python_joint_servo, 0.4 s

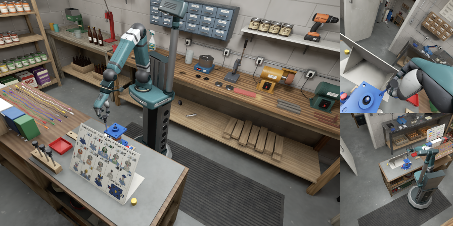R joints -22 4 122 17 14, 504 202 315, -4 14 -99, 98 18 -1, 13, tips 14 27 124, 15 64 125, 7 46 63. Torso joints 675. Base. Camera 857 1003 1008, -60 -52 -61, -70 70 9
arm.servo_j([-0.381, 0.068, 2.129, 0.299, 0.247])
arm.gripper.move(0.013)
arm.move_thumb(0.014, 0.027, 0.124)
arm.move_index(0.015, 0.064, 0.125)
arm.move_middle(0.007, 0.046, 0.063)
torso.move(0.675)
base.move(0.000, 0.000, 0.000)

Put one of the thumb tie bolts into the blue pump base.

arm.servo_j([-0.381, 0.176, 2.202, 0.115, 0.248])
arm.gripper.move(0.000)
arm.move_thumb(0.015, 0.038, 0.122)
arm.move_index(0.016, 0.054, 0.123)
